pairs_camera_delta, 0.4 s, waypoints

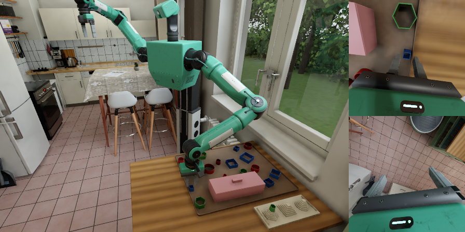R -553 -528 1178, 3 89 45, 75 28 -60, 110. L 85 334 894, 3 89 45, -99 9 -12, 32. Base. Camera 757, -2 -89 -45

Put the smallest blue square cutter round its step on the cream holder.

R: position x=+0 y=+0 z=+0 | L: position x=+1 y=+24 z=+11 rotation rx=+0.2 ry=+0.4 rz=+0.2 | base forward=+0 left=+0 turn_left=+0.0
